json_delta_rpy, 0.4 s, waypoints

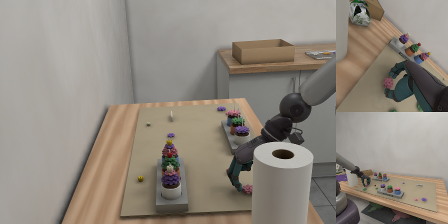R 488 291 31, 0 0 -100, 100 7 0, 38, tips 15 20 124, 24 74 125, 6 72 125, -10 40 66, -21 39 60. Base. Camera 623 1150 575, 8 -93 -36, -100 -6 -5

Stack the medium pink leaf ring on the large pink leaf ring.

{"arm": {"position": {"x": 0.6, "y": 0.2, "z": -6.1}, "grip": 0.32, "thumb": {"thumb_x": 0.1, "thumb_y": 1.5, "thumb_z": 0.1}, "index": {"index_x": 0.0, "index_y": -6.2, "index_z": 0.5}, "middle": {"middle_x": 0.0, "middle_y": -3.1, "middle_z": -0.3}, "little": {"little_x": 0.2, "little_y": 0.0, "little_z": 0.1}}, "base": {"forward": -0.2, "left": 0.0, "turn_left": 0.0}}
